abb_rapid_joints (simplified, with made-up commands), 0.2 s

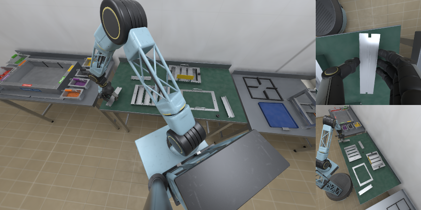R joints -11 44 21 102 -23 39 -3, 659 302 62, -1 0 -100, 68 73 0, 46, tips 0 -35 176, 30 33 178, 0 33 178, -30 34 178. Torso joints 551. Base. Camera 1 174 837, 46 -23 -86, -44 -90 0
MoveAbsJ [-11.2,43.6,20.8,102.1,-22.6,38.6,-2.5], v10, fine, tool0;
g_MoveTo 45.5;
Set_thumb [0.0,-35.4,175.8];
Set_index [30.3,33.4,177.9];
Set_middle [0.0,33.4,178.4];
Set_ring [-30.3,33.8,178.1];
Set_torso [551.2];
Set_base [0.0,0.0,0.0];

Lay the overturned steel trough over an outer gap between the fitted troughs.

MoveAbsJ [-9.5,41.4,21.6,104.1,-22.4,38.8,-4.3], v100, fine, tool0;
g_MoveTo 30.1;
Set_thumb [0.0,-27.2,173.9];
Set_index [30.3,29.4,177.0];
Set_middle [0.0,27.4,177.2];
Set_ring [-30.3,29.7,177.1];
